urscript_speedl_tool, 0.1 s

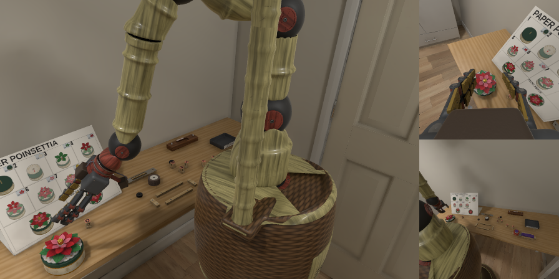R -390 597 676, -68 73 -4, -27 -20 94, 69. Camera 1612, 2 47 88, 100 -4 0

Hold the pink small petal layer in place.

speedl(in_tool([0.002, 0.000, 0.007, 0.00, 0.00, 0.00]), a=5)
rq_move(121)
